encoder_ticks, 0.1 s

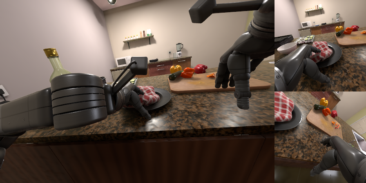R joints 140 23 -67 87 -101 108 -120, 577 -80 1014, 0 0 -100, 100 0 0, 96, tips 15 -12 123, 21 106 124, 4 106 125, -13 107 122, -28 104 102. L joints 148 50 -88 127 62 -87 112, 567 154 973, 52 -30 -80, -80 -48 -34, 96, tips 15 10 123, 24 -102 126, 6 -106 126, -10 -41 63, -21 -39 59. Torso joints 56. Head 24 -1. Camera 296 38 1134, 84 41 -35, 38 -91 -16
3640,2313,1283,3037,898,3275,683,96,15,-12,123,21,106,124,4,106,125,-13,107,122,-28,104,102,3737,2622,1046,3492,2749,1053,3324,96,15,10,123,24,-102,126,6,-106,126,-10,-41,63,-21,-39,59,56,2324,2041

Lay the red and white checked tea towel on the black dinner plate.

3640,2313,1283,3037,898,3275,683,96,15,-12,123,21,106,124,4,106,125,-13,107,122,-28,104,102,3777,2598,1082,3434,2827,1025,3253,96,16,12,123,24,-106,124,6,-107,125,-10,-41,65,-21,-39,59,56,2323,2042
